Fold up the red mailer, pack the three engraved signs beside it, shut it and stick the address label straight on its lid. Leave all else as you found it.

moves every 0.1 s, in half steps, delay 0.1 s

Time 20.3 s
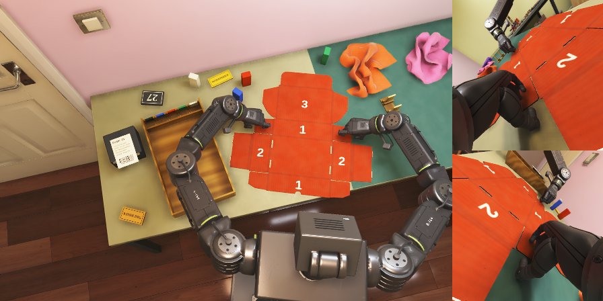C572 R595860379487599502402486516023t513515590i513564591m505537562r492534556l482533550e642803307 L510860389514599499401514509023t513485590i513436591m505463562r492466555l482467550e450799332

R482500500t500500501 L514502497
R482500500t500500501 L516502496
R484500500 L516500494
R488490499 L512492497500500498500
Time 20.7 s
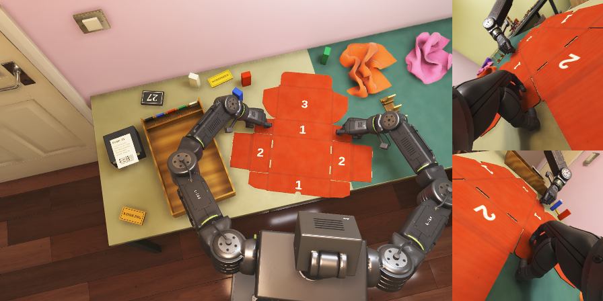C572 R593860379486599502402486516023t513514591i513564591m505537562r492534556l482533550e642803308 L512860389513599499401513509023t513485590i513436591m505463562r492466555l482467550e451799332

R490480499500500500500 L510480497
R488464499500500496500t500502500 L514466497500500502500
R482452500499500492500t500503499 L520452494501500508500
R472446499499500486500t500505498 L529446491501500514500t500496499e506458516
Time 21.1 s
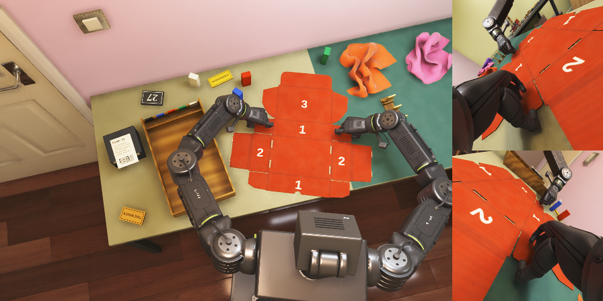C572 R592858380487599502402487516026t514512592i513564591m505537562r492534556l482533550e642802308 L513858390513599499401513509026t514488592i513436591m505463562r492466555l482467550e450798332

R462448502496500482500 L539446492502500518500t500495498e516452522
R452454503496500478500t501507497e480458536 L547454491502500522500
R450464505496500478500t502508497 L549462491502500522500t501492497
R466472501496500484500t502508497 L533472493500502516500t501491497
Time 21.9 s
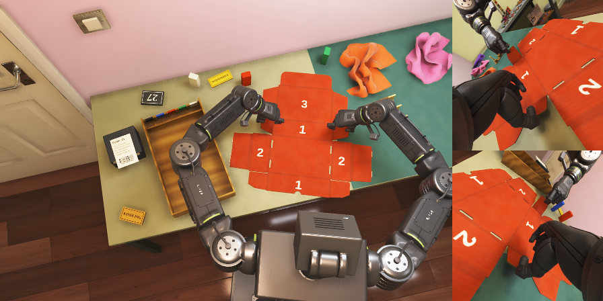C572 R585846380502600499401502517019t515519589i513564591m505537562r492534556l482533550e640793313 L520846389498600500400498510020t514482588i513436591m505463562r492466555l482467550e453788336

R535518492504500518500t498496502 L464518500500500482500t498504502
R512506497
Rt499498501 Lt499503501
L500500498
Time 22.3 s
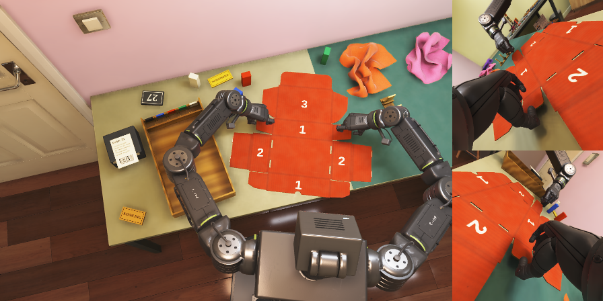C572 R592850379490599502402490517021t514516590i513564591m505537562r492534556l482533550e644798308 L513850389511599499401511509021t514484590i513436591m505463562r492466555l482467550e448793333

hold
hold
hold
L502500498
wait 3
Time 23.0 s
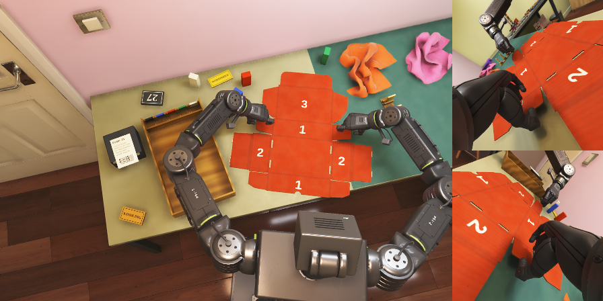C572 R592850379490599502402490517022t514515591i513564591m505537562r492534556l482533550e644798308 L513850389511599499401511509023t513485590i513436591m505463562r492466555l482467550e448793333

R508536497501500512500 L494532499499500488500
R510566497504500520500 L494562499498500478500
R494568499504500520500 L510564497498500478500
R470540503503500514500 L532536495
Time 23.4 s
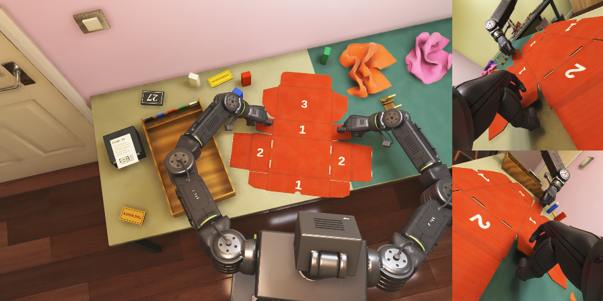C572 R593856379483599502403483517022t514515591i513564591m505537562r492534556l482533550e643801308 L513856389517598498402517509023t513485590i513436591m505463562r492466555l482467550e449797332

R460500504e485504514 L539498492499500494500e517502508
R462470502501500506500 L535470490500500496500
R462450502 L535452492500500496500
R458444502501500506500 L541442492499500494500
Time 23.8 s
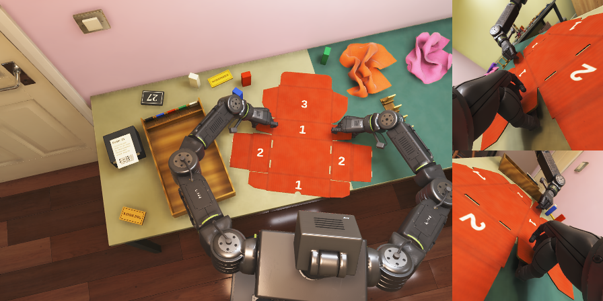C572 R587857380479598503404478516022t514515591i513564591m505537562r492534556l482533550e641804308 L519856389522598498403522509023t513485590i513436591m505463562r492466555l482467550e451800332

R444446506503500506500 L555448490499500494500
R432458507501500508500 L567458489499500492500
R424478508 L575478488
R424498508501500506500 L575498488499500494500
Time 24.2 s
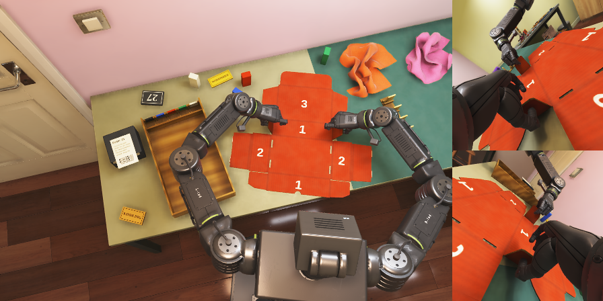C572 R578849381475597504405475516023t514515591i513564591m505537562r492534556l482533550e640802310 L528849387525597497404525509023t513485590i513436591m505463562r492466555l482467550e452797334

R432522505503500506500 L567520489499500494500e541518510
R446538503503500508500 L553538491499500492500e541526508
R466548501 L534546495
R482548500501500506500 L518546496501500494500
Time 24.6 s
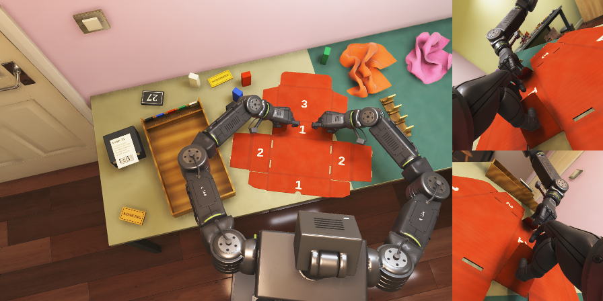C572 R567852383472596505405472516023t513515591i513564591m505537562r492534556l482533550e635804314 L538852386528596496405529509023t513485590i513436591m505463562r492466555l482467550e458799336

R492534499 L506534497
R500518498 Lt500500501
R506482497499500494500t500499500e506480503 L494482499501498506500
R518452496498500484500e519454508 L484452500502500516500
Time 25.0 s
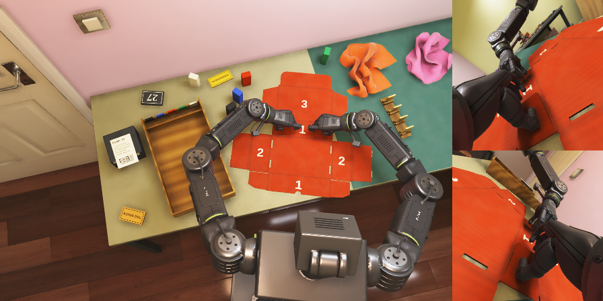C572 R566857383470595505406470516022t513516590i513564591m505537562r492534556l482533550e632808314 L540857386530595497405531509022t513484590i513436591m505463562r492466555l482467550e461803335

R545438491498500476500e533438507 L452438505503500526500
R573440485495500470500 L424440504503500530500
R580436472496500476500 L417436492502500522500
R568432455 L425432473
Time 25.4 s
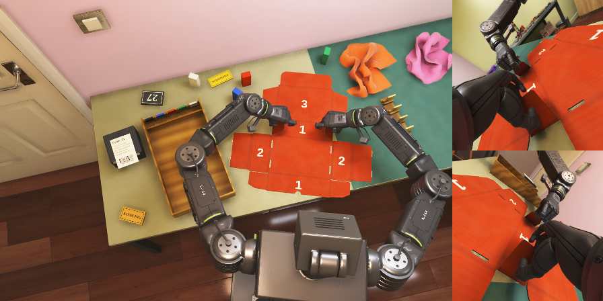C572 R574849382483598503403482516023t514515590i513564591m505537562r492534556l482533550e637800314 L532849387518598498402518509023t513485591i513436591m505463562r492466555l482467550e457795336

R547446427 L436446440
R534468402 L441470413e410472449
R526492383 L445490393
R524502375 L446502385498500500500
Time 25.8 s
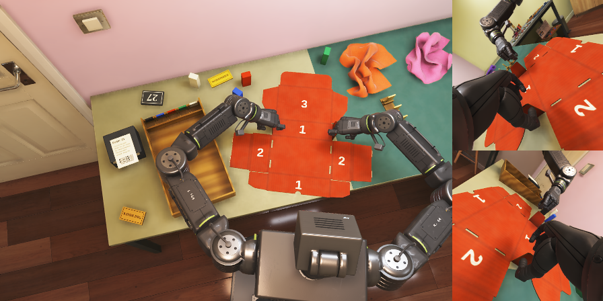C572 R582841370487599503402487517023t514515590i513564591m505537562r492534556l482533550e647794306 L521841378514599499401514509023t513485591i513436591m505463562r492466555l482467550e444789331

R521506373e561482409 L448506383
R521510373 L448510383
R520522377 L448522387
R520538383 L451538390
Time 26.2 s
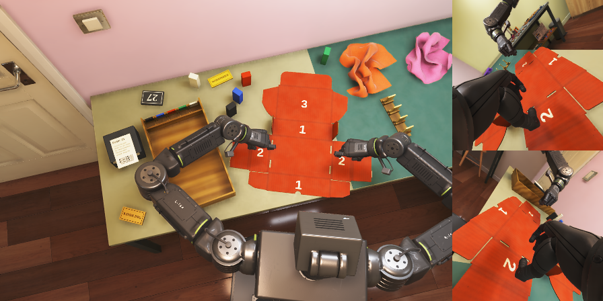C572 R586842350487599503402487516023t514515590i513564591m505537562r492534556l482533550e658791291 L512842359514599499401514509023t513485591i513436591m505463562r492466555l482467550e430787319

R517560394 L456562402
R515572408 L463572415e467508447
R510558437 L476558442
hold
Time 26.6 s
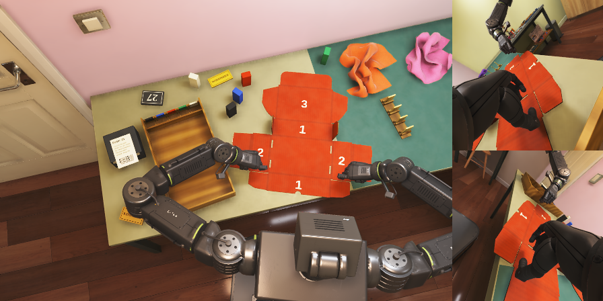C572 R589851333487599502402487516023t514515590i513564591m505537562r492534556l482533550e663791278 L505851344514599499401514509023t513485591i513436591m505463562r492466555l482467550e421788308

L495512488
R500502496
hold
hold
hold
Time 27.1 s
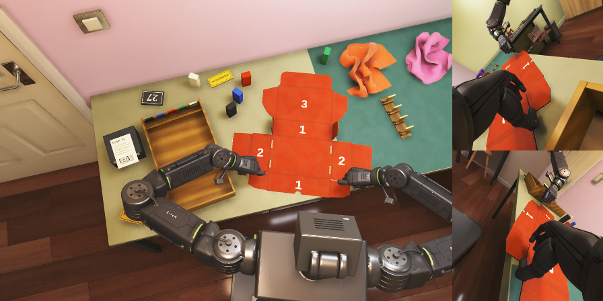C572 R589854331487599502402487516023t514515590i513564591m505537562r492534556l482533550e664791275 L504854342514599498401514509023t513485591i513436591m505463562r492466555l482467550e420788305

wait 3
R502518500 L502518498
R502534500 L506534497
R498538500 L508538497
R492530499 L512530497
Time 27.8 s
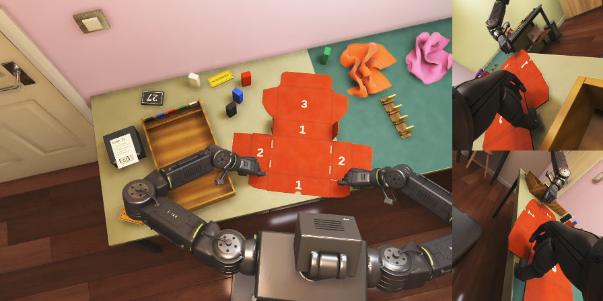C572 R590857331487599502402486516023t514515590i513564591m505537562r492534556l482533550e664792275 L504857342514599498401514509023t513485591i513436591m505463562r492466555l482467550e420789306

R486516499 L514516497
R484508500 L516508496
R484502500 L514502497
R486498499 L514498497
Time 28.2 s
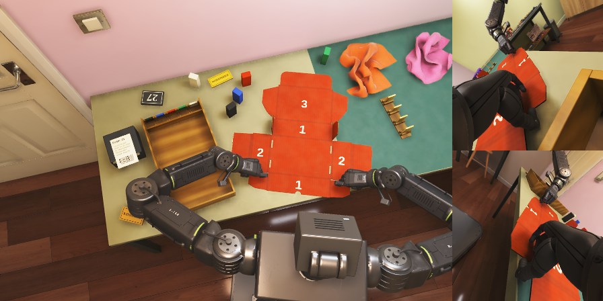C572 R588860331487599502402487516023t513515590i513564591m505537562r492534556l482533550e663794277 L507860341514599498401514509023t513485591i513436591m505463562r492466555l482467550e422791308

R490490499 L510490497t500500499
R492478499t500501500 L510478497
R488464501500500498500 L512464497500500504500t500498499
R482452500499500492500t500503499 L518452496501500508500
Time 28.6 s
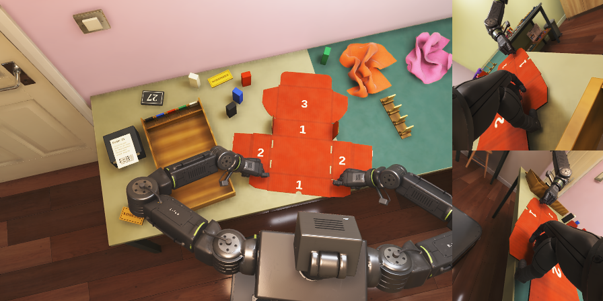C572 R587858331487599502402487516025t514512591i513564591m505537562r492534556l482533550e662794278 L508858341514599498401514509026t514488591i513436591m505463562r492466555l482467550e422791309

R470448501499500486500 L529448493501500514500t500496498
R460448502498498480500t500505498 L537448492502500520500t500495498
R452454505496498478500t500506498e482490558 L547454491502500522500t500494497e533474553
R452464505496500478500t501508497 L548464493502500522500t501493497
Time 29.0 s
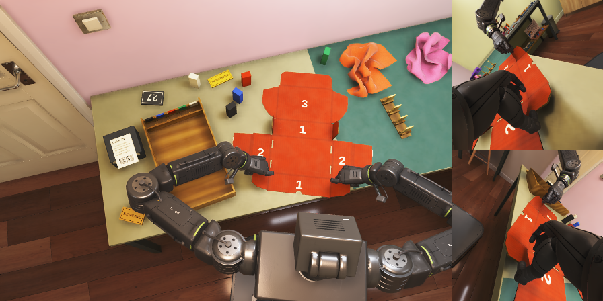C572 R583850332495600501401495516027t513510592i513564591m505537562r492534556l482533550e662792280 L511850341505600499401505509026t513489591i513436591m505463562r492466555l482467550e423788311

R468472503t501508497 L532472495502500516500t502493498
R494482501t501508498 L506484497501500506500t502494498
R532506495501500514500 L468506501499500488500t502496499
R559526490505500528500 L438526504497500472500t500499500
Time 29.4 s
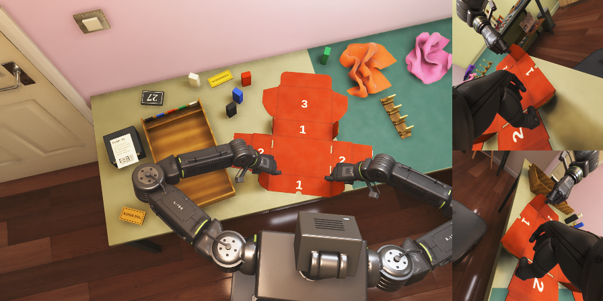C572 R579846332503600499401503516020t514518589i513564591m505537562r492534556l482533550e660791288 L515846341497600500400497509020t515482589i513436591m505463562r492466555l482467550e428784317

R557530488505500528500t499498501 L442528502497500472500t499503502
Rt499496502 L464520502
Lt499503501
hold
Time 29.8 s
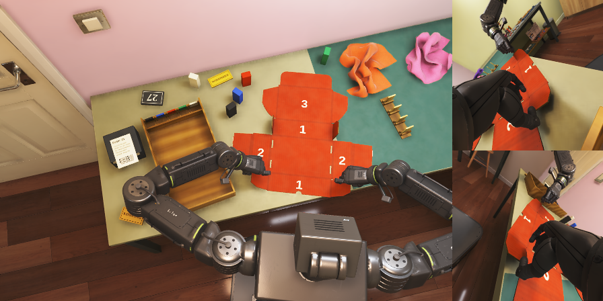C572 R587850331490599501402490516021t513516590i513564591m505537562r492534556l482533550e663790278 L508849341510599499401510509022t514484590i513436591m505463562r492466555l482467550e421786308

hold
hold
R508534497503500512500 L494534497501500488500
R510566501504500522500 L494566499500498478500
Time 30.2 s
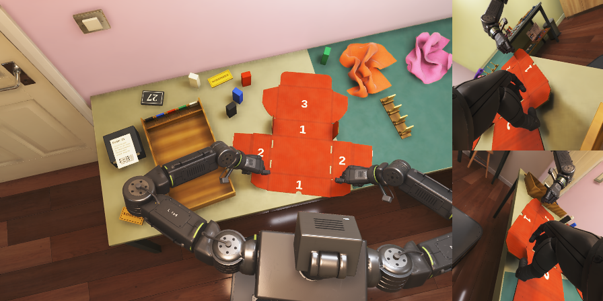C572 R587850331490599501402490516022t513515591i513564591m505537562r492534556l482533550e664790277 L508850341511599498401511509023t513485590i513436591m505463562r492466555l482467550e421786308

R494568503504500520500 L510568497
R472540505503500512500 L532540495499498488500
R462500504503500506500 L540500494499500494500
R464472502501500506500 L536472494499500494500
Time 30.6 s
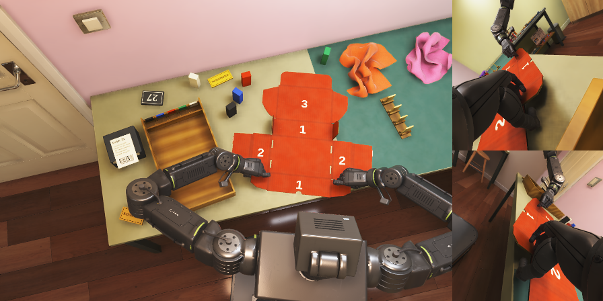C572 R585859332480598503403480515022t513515591i513564591m505537562r492534556l482533550e663794277 L510859341520598498402521508023t513485590i513436591m505463562r492466555l482467550e422792308

R464452502501500506500 L536452494501500494500e506482516
R456444502501500506500 L541442492501500494500e510482519
R444448506503500506500 L555448490499500494500e519486530
R432458507501500506500 L567458489499500494500
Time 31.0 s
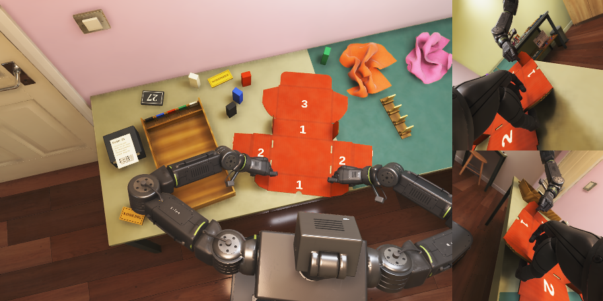C572 R579852333477597503404477515023t513515591i513564591m505537562r492534556l482533550e662794280 L517852340523597498403524508023t513485590i513436591m505463562r492466555l482467550e423790310

R424478508501500506500e477510553 L575480490499500494500
R422498508501500506500 L575498490499500492500
R432522505503500508500 L567522489t500500501
R446538503 L553538491499500492500
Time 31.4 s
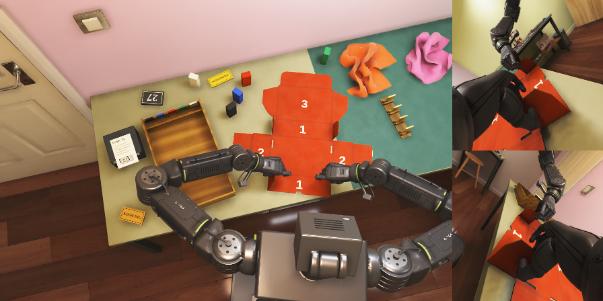C572 R567849334474596504405474515023t513514591i513564591m505537562r492534556l482533550e659796287 L528849339527596497404527508023t513486590i513436591m505463562r492466555l482467550e428790317

R466548501503500508500t500501499 L533546493
R482550500 L518546496501500494500t500499500
R494536499 L506534497502500496500
R500516496 L500516498
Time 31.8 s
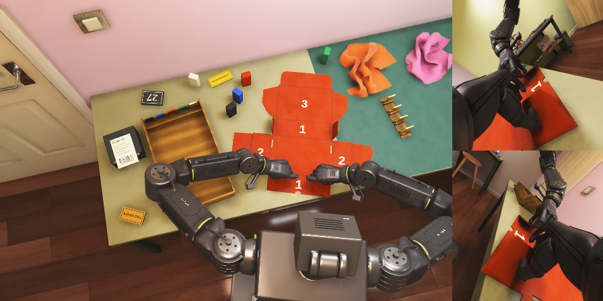C572 R561856335470595505406470515022t513515590i513564591m505537562r492534556l482533550e655801291 L534856338530595497405530508022t513485591i513436591m505463562r492466555l482467550e433796321

R506482497499500494500 L494482499501500506500
R516452496497500486500 L484452500502500516500t500501500e493450511
R546440493496500476500 L454440503503500526500e480432500
R575442490495500470500 L425440510503500530500e466434481
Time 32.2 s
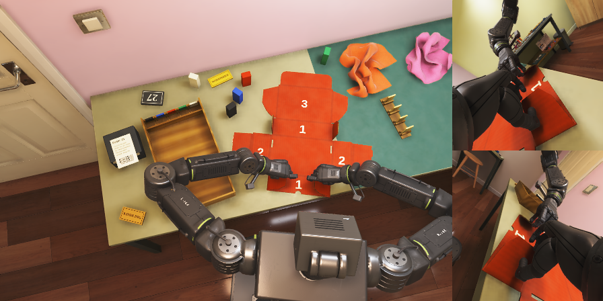C572 R562853335474597504405474515023t513515590i513564591m505537562r492534556l482533550e655800291 L533853338526597498404526508022t513485591i513436591m505463562r492466555l482467550e433795321

R592438499498500476500 L410438521502500524500e454444462
R596432513 L409432533
R602446534499500494500 L409448555
R610470553 L405470576
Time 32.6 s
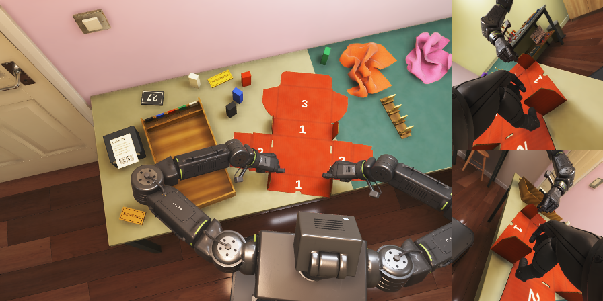C572 R577843335486599503402486516023t513515590i513564591m505537562r492534556l482533550e660791286 L519843342514599499401514508023t513485591i513436591m505463562r492466555l482467550e427785316

R617494565 L403494590498500500500
R620504570 L399504597
R618514571e499496506 L401514596
R613526567 L405526592
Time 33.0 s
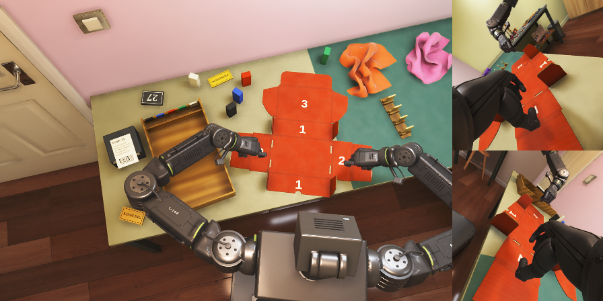C572 R596841346486599502402486516023t513515590i513564591m505537562r492534556l482533550e663789281 L503841357514599498401514508023t513485591i513436591m505463562r492466555l482467550e423784312

R594556559 L422556580e521520524
R571580549 L442580566
R543572532 L466572542
hold
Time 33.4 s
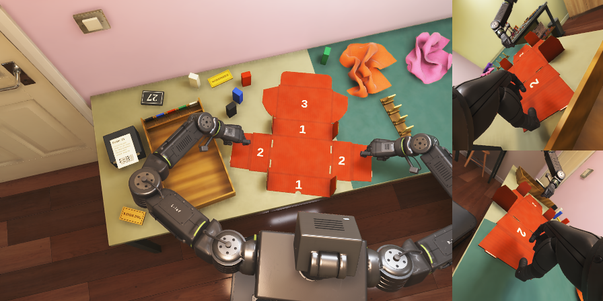C572 R611850355486599502402486516023t513515590i513564591m505537562r492534556l482533550e661791285 L491850370515599498401515508023t513485591i513436591m505463562r492466555l482467550e425787314

hold
L498502498
hold
hold
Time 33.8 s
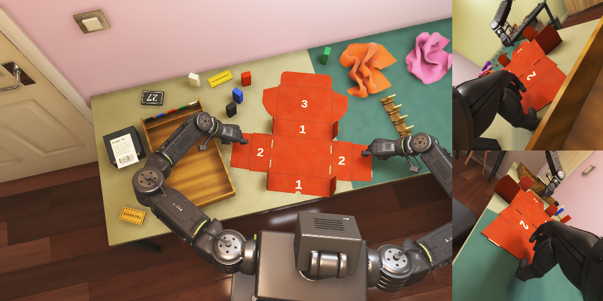C572 R612854357486599502402486516023t513515590i513564591m505537562r492534556l482533550e660793286 L489854371514599498401514508023t513485591i513436591m505463562r492466555l482467550e427789316

R496520498500500496500 L500518502500500504500
R494536499499500492500 L500536502501502508500
R490540499 L504540502
R488530499 L508532499
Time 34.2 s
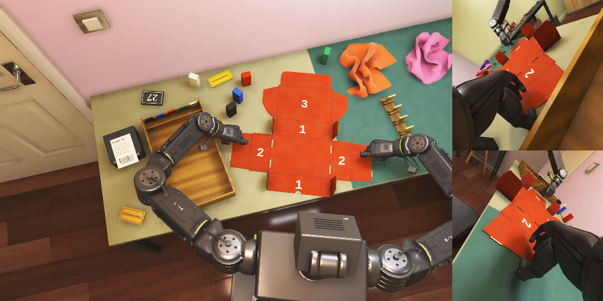C572 R612857357489599502402489516023t513515590i513564591m505537562r492534556l482533550e659794287 L489857372512599498401512509023t513485591i513436591m505463562r492466555l482467550e428790316

R486516499 L512516497
R484508500 L516506496
R484502500 L516502496
R484500500500502498500 L516500496500500502500
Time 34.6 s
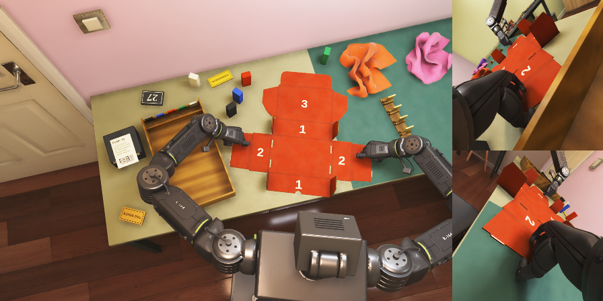C572 R610860357490599502402490516023t513515590i513564591m505537562r492534556l482533550e658795288 L491860372510599498401511509023t513485591i513436591m505463562r492466555l482467550e429792318

R486492499496500484500t500500501 L514492497502500516500
R488484499495500470500 L514484497503500530500
R488474501494500464500 L514472497504500536500e512458523
R484464502497500466500 L516464496505500534500e515454525
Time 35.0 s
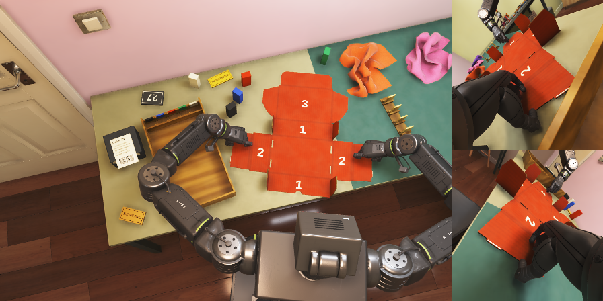C572 R608859357499600500401499516025t514513592i513564591m505537562r492534556l482533550e658794290 L493859372501600499400501509025t514487592i513436591m505463562r492466555l482467550e430790319

R474452503498500476500t500503498 L526450495504500524500t500497498
R460442504t499504497 L538442494t500496498
R446442505t499506497 L553442491t500495497
R438448504t500507497e485484532 L559450490t500494497
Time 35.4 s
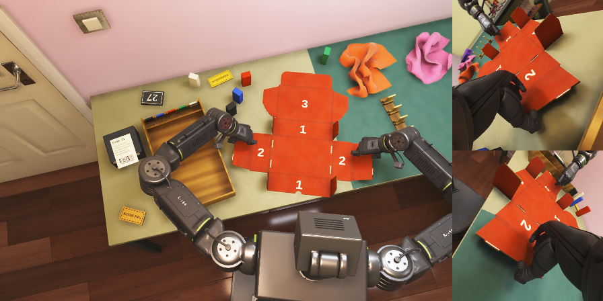C572 R605852358513599498402513516027t514510592i513564591m505537562r492534556l482533550e657790293 L496852371488599501401488509027t514489592i513436591m505463562r492466555l482467550e432783322

R450462503t499508496e488486525 L547462491t500493496
R468470501498500502500t500508496 L527470491498500498500t501493497
R470462499499500506500t500507497 L516460478498500496500t501495498
R455446496501500508500t500501500 L516444456499500492500t501499500
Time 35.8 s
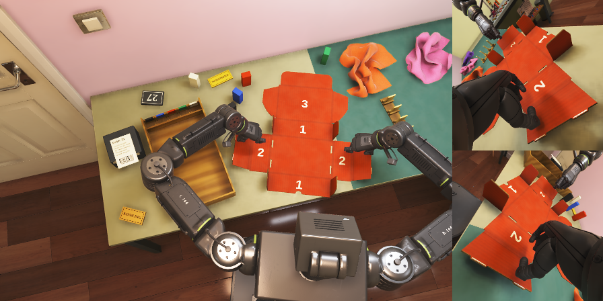C572 R598845358513599498402513516020t514518588i513564591m505537562r492534556l482533550e656787297 L503845370488599501401488509020t514483588i513436591m505463562r492466555l482467550e434781325

R429446493503500510500t500497502 L525446425499500490500t500502502
R407460493503500510500 L534462402499500488500t499503502e469484469
R393476495501500512500 L541478391497500488500
R385482495501500512500t500499501 L543484387497500488500
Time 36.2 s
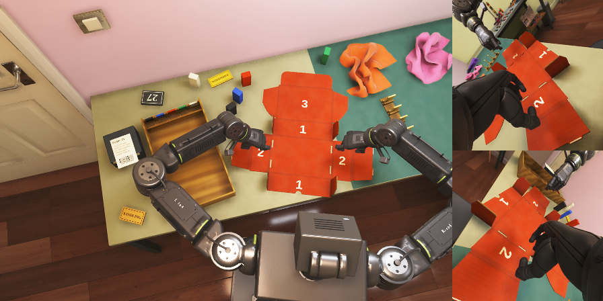C572 R587838358508600499402508516022t514516590i513564591m505537562r492534556l482533550e654786299 L507837359493600501401493509022t514484590i513436591m505463562r492466555l482467550e430778320

R385484495501500512500e457504553 L543484385497500488500
R391484493501500510500e457502551 L541484389499500490500
R421488494501500508500e468498537 L530488419499500492500
Re482500520 L517494454
